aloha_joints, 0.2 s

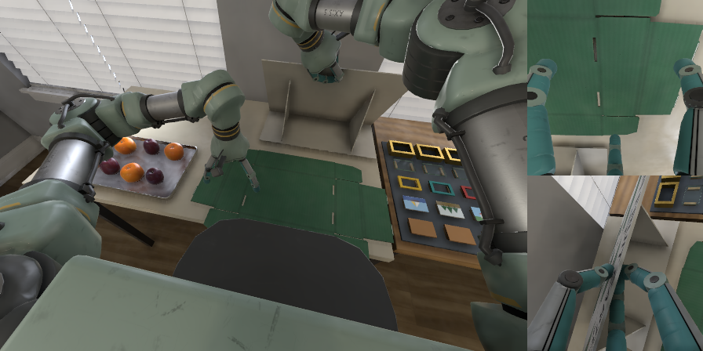R joints 109 -6 -113 53 -141 115 37, 682 -68 241, 45 -53 -72, -78 16 -60, 0, tips 0 -9 146, 6 4 146, -4 6 145. L joints 76 40 -74 122 -140 126 156, 412 165 75, 0 -1 -100, -50 86 0, 142, tips 0 82 147, 71 -41 147, -71 -41 147. Torso joints 258. Base. Head 12 54. Camera 98 16 524, 57 12 -81, 20 -98 0
[1.334, 0.697, -1.294, 2.134, -2.441, 2.202, 2.723, 1.00, 0.000, 0.082, 0.147, 0.071, -0.041, 0.147, -0.071, -0.041, 0.147, 1.910, -0.106, -1.971, 0.925, -2.452, 2.008, 0.640, 0.00, 0.000, -0.009, 0.146, 0.006, 0.004, 0.146, -0.004, 0.006, 0.145, 0.258, 0.000, 0.000, 0.000, 0.205, 0.938]

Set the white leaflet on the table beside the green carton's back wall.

[1.333, 0.697, -1.294, 2.133, -2.441, 2.202, 2.723, 1.00, 0.000, 0.082, 0.147, 0.071, -0.041, 0.147, -0.071, -0.041, 0.147, 1.912, -0.101, -1.974, 0.945, -2.439, 2.014, 0.614, 0.00, 0.000, -0.010, 0.146, 0.007, 0.004, 0.146, -0.005, 0.008, 0.145, 0.258, 0.000, 0.000, 0.000, 0.204, 0.938]
